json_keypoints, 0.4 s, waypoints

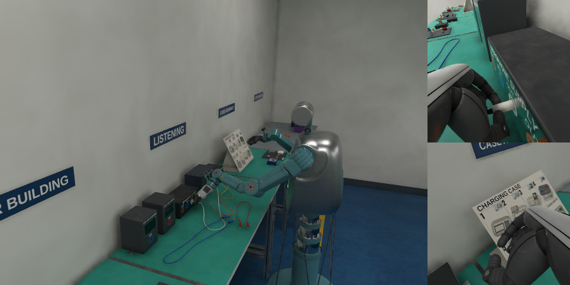R 519 -382 1087, 73 42 -54, 50 -87 0, 7, tips 18 31 106, 18 63 108, 6 44 74. L 660 246 855, 54 4 -84, 7 -100 0, 1, tips 14 -36 105, 18 -58 108, 6 -45 62. Base. Camera -93 1818 1710, 36 -90 -26, -93 -38 1
{"right": {"points": [431.9, -432.8, 1152.4, 512.3, -370.6, 1087.2, 525.9, -394.2, 1087.1], "thumb": [17.9, 30.9, 106.0], "index": [18.0, 62.9, 107.5], "middle": [6.2, 43.5, 74.3]}, "left": {"points": [594.7, 241.6, 955.7, 660.3, 235.7, 854.8, 658.9, 256.5, 854.8], "thumb": [14.4, -35.7, 105.0], "index": [18.3, -57.9, 107.8], "middle": [6.4, -45.3, 62.4]}, "base": [0.0, 0.0, 0.000]}

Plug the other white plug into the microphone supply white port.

{"right": {"points": [434.6, -432.5, 1151.7, 515.1, -370.3, 1086.5, 529.0, -394.3, 1086.7], "thumb": [18.2, 30.5, 106.6], "index": [18.0, 63.0, 107.6], "middle": [6.4, 43.2, 74.4]}, "left": {"points": [589.8, 242.5, 955.4, 655.7, 236.5, 854.8, 654.5, 256.4, 854.8], "thumb": [19.4, -49.1, 98.4], "index": [21.5, -43.3, 99.4], "middle": [6.4, -44.6, 62.9]}, "base": [0.1, -0.7, 0.000]}
